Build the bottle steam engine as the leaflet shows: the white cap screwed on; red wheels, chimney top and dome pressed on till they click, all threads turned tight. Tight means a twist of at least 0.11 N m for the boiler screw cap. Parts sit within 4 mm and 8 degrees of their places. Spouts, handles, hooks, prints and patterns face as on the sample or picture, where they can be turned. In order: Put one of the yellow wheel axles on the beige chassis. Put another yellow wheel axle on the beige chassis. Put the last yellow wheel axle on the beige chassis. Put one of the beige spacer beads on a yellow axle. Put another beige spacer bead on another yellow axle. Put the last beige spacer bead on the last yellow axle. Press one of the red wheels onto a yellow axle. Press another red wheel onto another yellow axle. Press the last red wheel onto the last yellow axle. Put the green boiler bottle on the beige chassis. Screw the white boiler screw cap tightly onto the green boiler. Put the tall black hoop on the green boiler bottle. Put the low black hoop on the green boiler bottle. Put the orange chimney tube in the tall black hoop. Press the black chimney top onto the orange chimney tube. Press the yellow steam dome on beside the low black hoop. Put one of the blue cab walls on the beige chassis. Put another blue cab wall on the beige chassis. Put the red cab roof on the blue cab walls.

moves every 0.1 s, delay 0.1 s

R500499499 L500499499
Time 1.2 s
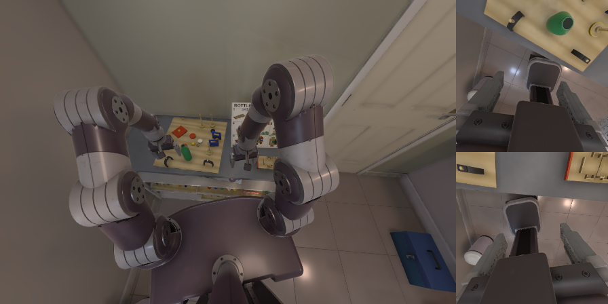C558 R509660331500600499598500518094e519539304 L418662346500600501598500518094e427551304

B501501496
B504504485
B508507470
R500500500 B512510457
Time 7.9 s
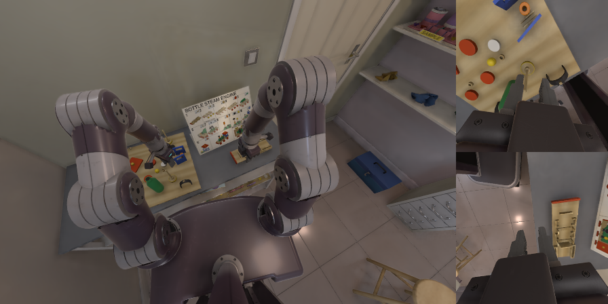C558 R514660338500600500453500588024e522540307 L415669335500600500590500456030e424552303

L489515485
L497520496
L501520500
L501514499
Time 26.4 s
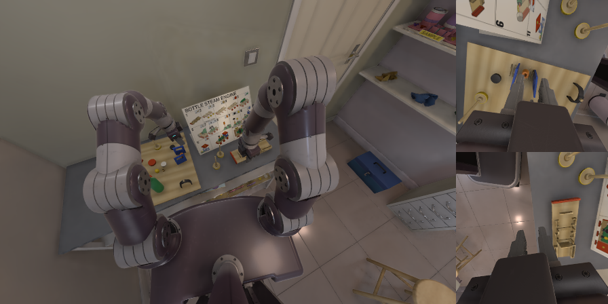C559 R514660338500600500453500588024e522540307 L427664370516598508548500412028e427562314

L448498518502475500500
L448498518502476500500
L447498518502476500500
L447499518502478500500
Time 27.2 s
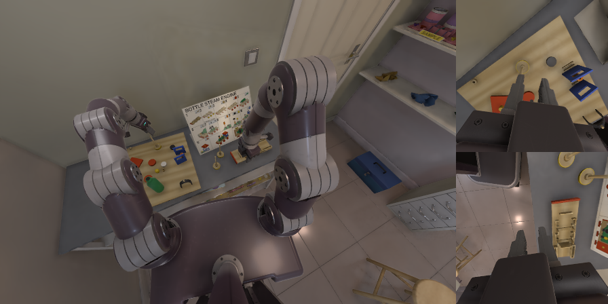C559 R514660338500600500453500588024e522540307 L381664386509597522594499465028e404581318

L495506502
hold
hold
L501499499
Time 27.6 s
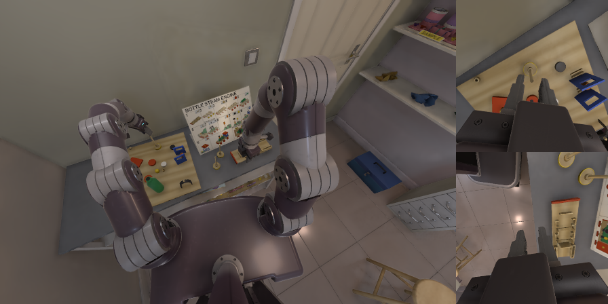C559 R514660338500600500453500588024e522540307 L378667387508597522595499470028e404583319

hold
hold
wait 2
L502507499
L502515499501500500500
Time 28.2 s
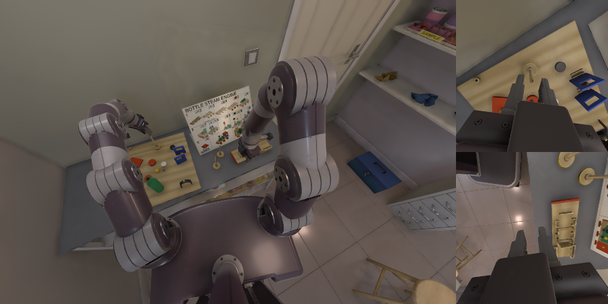C559 R514660338500600500453500588024e522540307 L378667387508597522595500469028e404583319

L501518499
L500517498
L500515498
L501513499
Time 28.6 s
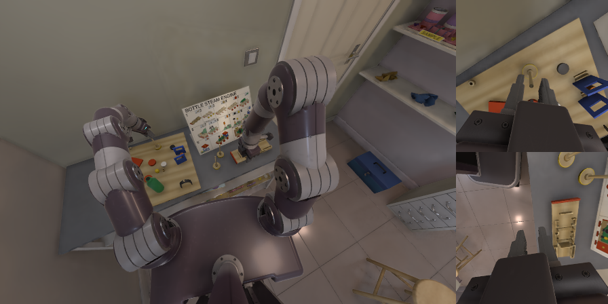C559 R514660338500600500453500588024e522540307 L379675387508597523595500469028e403587320

L501507499
L501501499
hold
L501499499500500500472
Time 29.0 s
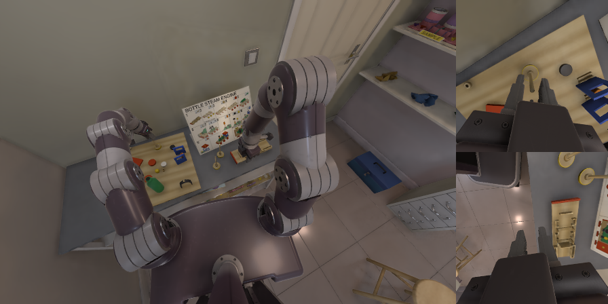C559 R514660338500600500453500588024e522540307 L379679387508597523595500469028e403590320

hold
hold
hold
hold
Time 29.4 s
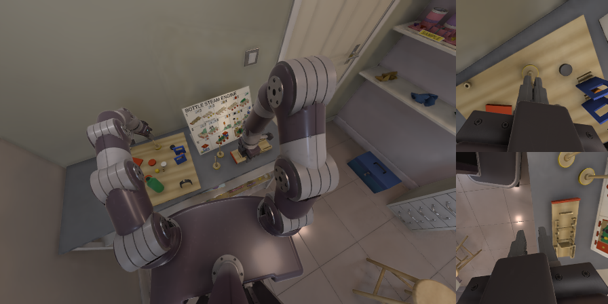C559 R514660338500600500453500588024e522540307 L379679387508597523595500469006e403590320

hold
L501485499500502501500
L502471498500504501500
L506458496499508501500
L513453492498512501500
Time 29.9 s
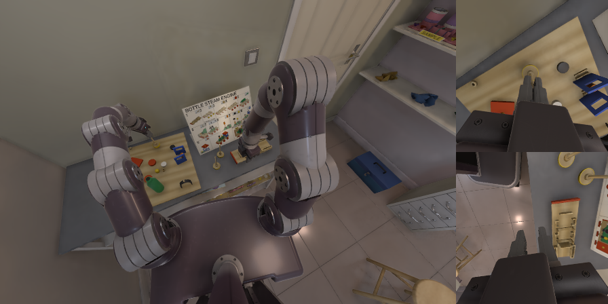C559 R514660338500600500453500588024e522540307 L379671387508597523594501465006e404586319

L524455486498515501500
L534465480498516501500
L542479476497517501500
L547490473497518501500
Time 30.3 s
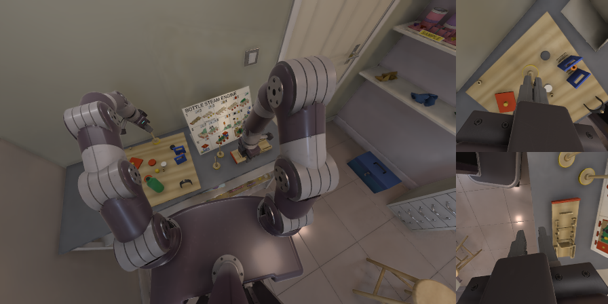C559 R514660338500600500453500588024e522540307 L390654380510598519584502446006e409569314

L549497471498518500500
L548499471498518500500
L547499472498519500500
L547499472498519499500
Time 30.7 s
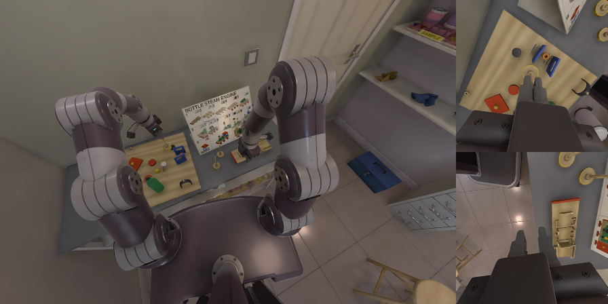C558 R514660338500600500453500588024e522540307 L413653367512598513563502423006e422555307

L546499472498519499500
L546500473498519499500
L546500473499519499500
L546499472499519499500
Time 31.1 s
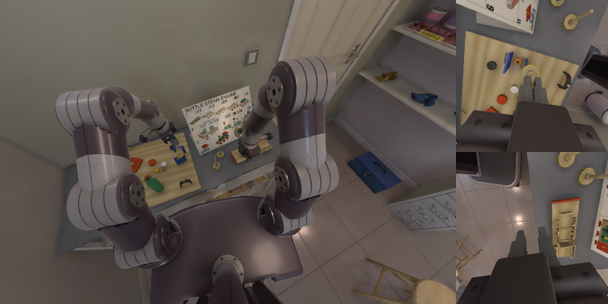C558 R514660338500600500453500588024e522540307 L430653357515599507542500409006e429551303

L546499472499519498500
L547499472499519498500
L548500472499518498500
L547503472499518497500
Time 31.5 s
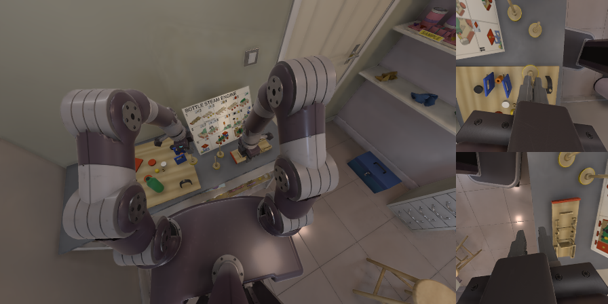C558 R514660338500600500453500588024e522540307 L450653345518598502515499401006e438547297

L543515473499518497500
L537527477500517497500
L527539483500515497500
L517545488500514497500
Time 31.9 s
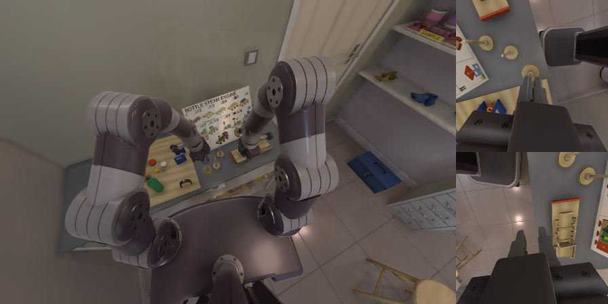C558 R514660338500600500453500588024e522540307 L468664334521598496487498401006e448551299

L508541493500511497500
L502530496501508498500
L500516498
L500505498
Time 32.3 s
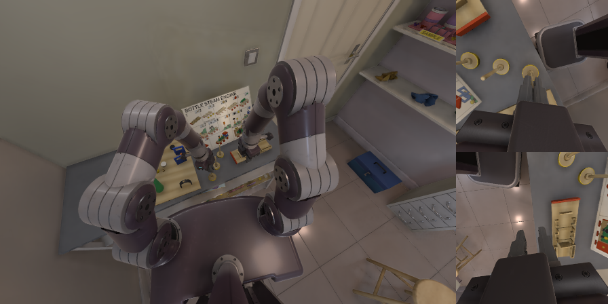C559 R514660338500600500453500588024e522540307 L471678333523597493475499403006e450561305

hold
hold
hold
L499501499
L498503499500500499500
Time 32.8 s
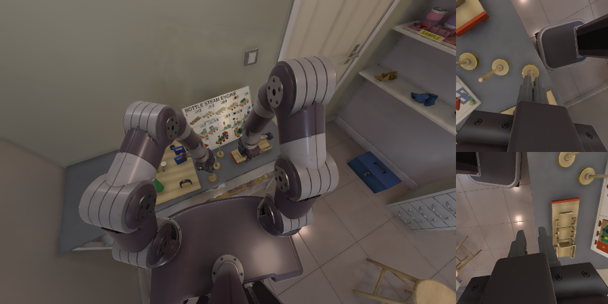C558 R514660338500600500453500588024e522540307 L471678332523597493475499403006e450561306

L499505499
L499505498
L499505498
L500505499
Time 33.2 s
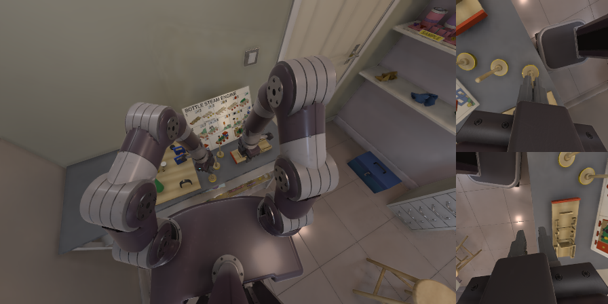C558 R514660338500600500453500588024e522540307 L470680332523597493475499403006e450563306

L500505499
L500499499
hold
hold
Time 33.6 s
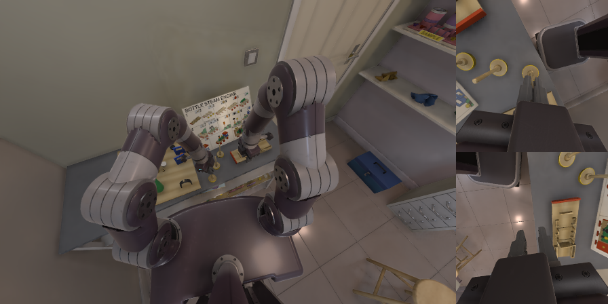C558 R514660338500600500453500588024e522540308 L470681333524597494475500403006e450564307

hold
hold
hold
L500498500
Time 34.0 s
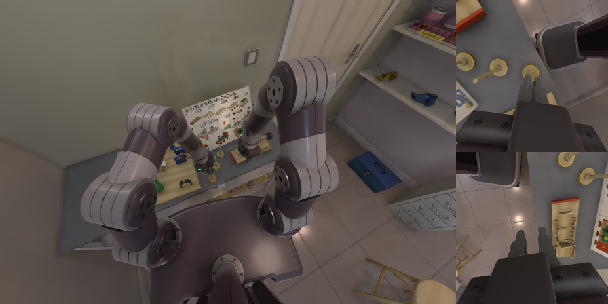C558 R514660338500600500453500588024e522540307 L470681332523597493475499403006e450564307

L499498501
hold
L500500499
hold
